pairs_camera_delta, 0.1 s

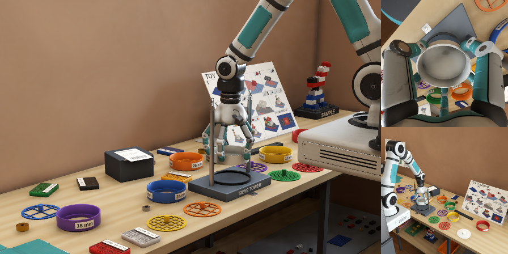R 116 72 1870, 0 97 25, -73 -17 66, 106, tips 0 -63 146, 58 -19 146, 35 48 146, -36 49 146, -59 -20 146. Base. Camera 646, 0 -97 -25

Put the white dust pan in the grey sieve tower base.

position x=+0 y=+4 z=+1 grip=-15 thumb thumb_x=+0 thumb_y=+11 thumb_z=-1 index index_x=-17 index_y=+6 index_z=-2 middle middle_x=-10 middle_y=-14 middle_z=-2 ring ring_x=+10 ring_y=-14 ring_z=-2 little little_x=+17 little_y=+6 little_z=-1
